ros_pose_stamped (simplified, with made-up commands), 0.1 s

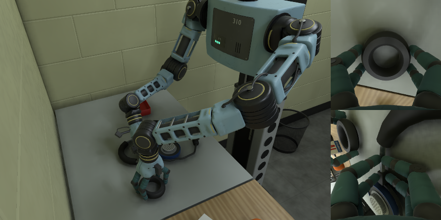R 478 -7 17, 7 71 -70, -7 -70 -71, 0, tips 19 -15 131, 19 0 127, -19 6 130, -19 -19 131. L 531 133 24, 0 0 -100, -98 -22 0, 71, tips 19 44 131, 19 -44 132, -19 -43 132, -19 45 132. Base. Camera 760 641 705, -41 -72 -56, -86 52 -3
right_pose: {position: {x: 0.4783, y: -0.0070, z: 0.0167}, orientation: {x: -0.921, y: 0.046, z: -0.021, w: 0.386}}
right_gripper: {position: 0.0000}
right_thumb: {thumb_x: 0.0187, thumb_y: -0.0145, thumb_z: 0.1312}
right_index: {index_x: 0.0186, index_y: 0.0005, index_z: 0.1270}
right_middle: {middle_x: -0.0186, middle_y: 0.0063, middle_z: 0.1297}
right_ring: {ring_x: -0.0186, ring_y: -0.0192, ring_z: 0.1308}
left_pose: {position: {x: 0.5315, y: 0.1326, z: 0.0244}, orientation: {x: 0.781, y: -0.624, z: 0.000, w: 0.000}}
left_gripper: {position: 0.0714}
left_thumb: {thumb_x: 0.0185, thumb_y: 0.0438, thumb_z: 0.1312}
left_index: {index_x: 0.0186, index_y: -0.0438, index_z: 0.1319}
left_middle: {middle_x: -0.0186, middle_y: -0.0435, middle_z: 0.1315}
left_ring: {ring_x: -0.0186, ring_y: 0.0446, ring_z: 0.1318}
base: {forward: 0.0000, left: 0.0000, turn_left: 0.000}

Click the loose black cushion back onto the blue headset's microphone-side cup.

right_pose: {position: {x: 0.4779, y: -0.0061, z: 0.0118}, orientation: {x: -0.923, y: 0.047, z: -0.019, w: 0.382}}
right_thumb: {thumb_x: 0.0187, thumb_y: -0.0094, thumb_z: 0.1299}
right_index: {index_x: 0.0186, index_y: -0.0001, index_z: 0.1267}
right_middle: {middle_x: -0.0176, middle_y: 0.0004, middle_z: 0.1274}
right_ring: {ring_x: -0.0176, ring_y: -0.0111, ring_z: 0.1288}
left_pose: {position: {x: 0.5318, y: 0.1332, z: 0.0288}, orientation: {x: 0.882, y: -0.472, z: 0.000, w: 0.001}}
left_gripper: {position: 0.0560}
left_thumb: {thumb_x: 0.0188, thumb_y: 0.0383, thumb_z: 0.1316}
left_index: {index_x: 0.0186, index_y: -0.0356, index_z: 0.1320}
left_middle: {middle_x: -0.0186, middle_y: -0.0345, middle_z: 0.1315}
left_ring: {ring_x: -0.0186, ring_y: 0.0353, ring_z: 0.1319}
base: {forward: -0.0002, left: 0.0000, turn_left: 0.000}
